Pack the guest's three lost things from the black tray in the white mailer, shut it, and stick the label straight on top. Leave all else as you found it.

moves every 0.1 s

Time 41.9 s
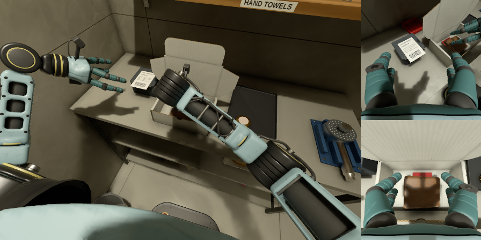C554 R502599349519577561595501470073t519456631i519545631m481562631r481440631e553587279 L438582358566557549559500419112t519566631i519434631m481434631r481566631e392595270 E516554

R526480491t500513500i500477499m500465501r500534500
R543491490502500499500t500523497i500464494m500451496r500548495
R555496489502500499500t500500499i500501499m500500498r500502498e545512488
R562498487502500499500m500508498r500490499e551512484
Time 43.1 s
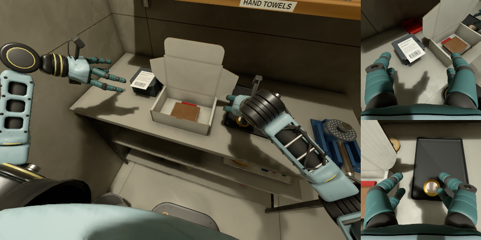C554 R553602339521571567595501469069t519458631i519543631m481543631r481458631e593595257 L437582358566557549559500419112t519566631i519434631m481434631r481566631e392595270 E516554

hold
hold
hold
R508509500500500499500
R515520500
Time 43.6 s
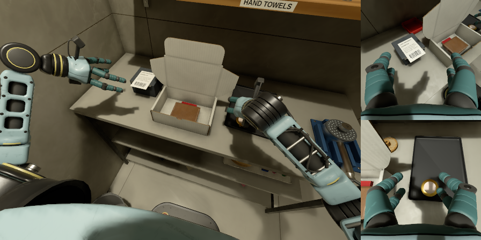C554 R555603339521571567595501469069t519458631i519543631m481542631r481458631e595595255 L437582358566557549559500419112t519566631i519434631m481434631r481566631e392595270 E516554

R523531500
R524535500501500499500
R519533502e510503481
R511528504e505502489
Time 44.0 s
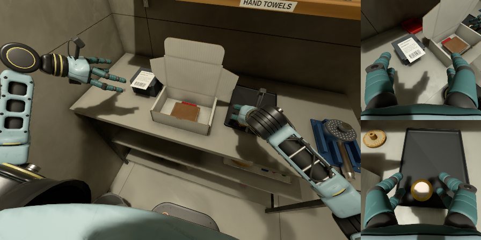C554 R562614339522571567595499469069t519458631i519543631m481543631r481458631e599597248 L437582358566557549559500419112t519566631i519434631m481434631r481566631e392595270 E516554

R505518504
hold
hold
hold
Rm500492500r500501500
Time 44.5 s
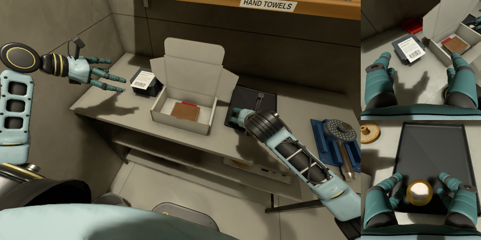C554 R563619341522571567595499469069t519458631i519543631m481543631r481458631e599597247 L437582358566557549559500419112t519566631i519434631m481434631r481566631e392595270 E516554

Rm500487500r500513500
Rm500487500
Rm500488500r500514499
Rm500488499r500515498
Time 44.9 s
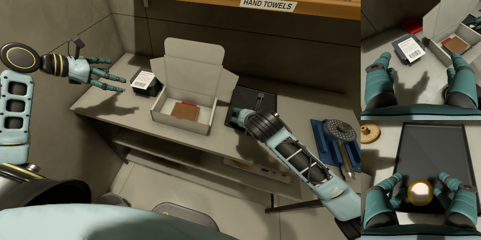C554 R563619341522571567595499469069t519458631i519543631m481534632r481464632e599597247 L437582358566557549559500419112t519566631i519434631m481434631r481566631e392595270 E516554

Rm500487499
hold
hold
hold
R500491499
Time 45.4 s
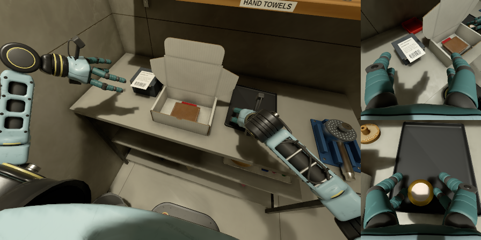C554 R563619340522571567595499469069t519458631i519543631m481534632r481465631e599597247 L437582358566557549559500419112t519566631i519434631m481434631r481566631e392595270 E516554

R498481499
R489467498
R478457498500500501500
R463454498e479493535
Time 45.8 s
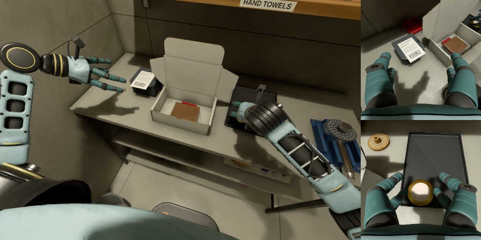C554 R558608340522571567595500469069t519458631i519543631m481534632r481465631e597596251 L437582358566557549559500419112t519566631i519434631m481434631r481566631e392595270 E516554

R452456500e470492543
R442463504e461491546
R437471508e453491545
R434481511500499500500e448490540
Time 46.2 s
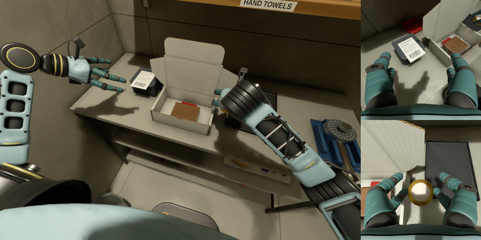C554 R539596342522571567595500469069t519458631i519543631m481534632r481465631e585593266 L437582358566557549559500419112t519566631i519434631m481434631r481566631e392595270 E516554

R433491513e447490533
R434502515e448490526
R438508516
R450512514
